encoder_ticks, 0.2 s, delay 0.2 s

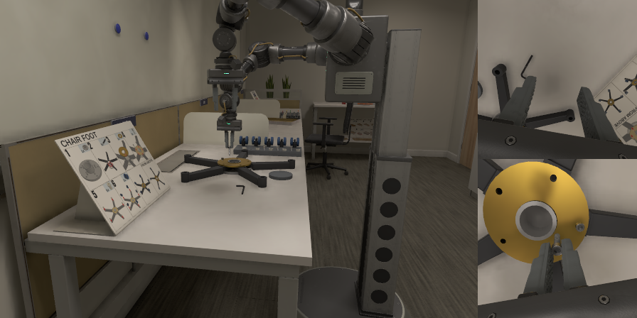R joints 93 12 -128 84 -53 6 -110, 555 -154 113, 1 0 -100, 100 6 1, 12. L joints 122 40 -118 123 -71 16 107, 450 280 332, 0 0 -100, 89 46 0, 50. Torso joints 794. Base. Camera 142 1365 429, 23 -94 -24, -97 -24 0
3111,2187,594,3008,1442,2119,797,12,3432,2503,703,3447,1235,2231,3262,50,794,0,0,2048

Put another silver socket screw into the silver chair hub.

3100,2062,568,2909,1463,2177,462,0,3430,2502,702,3448,1236,2229,3264,50,795,0,0,2048
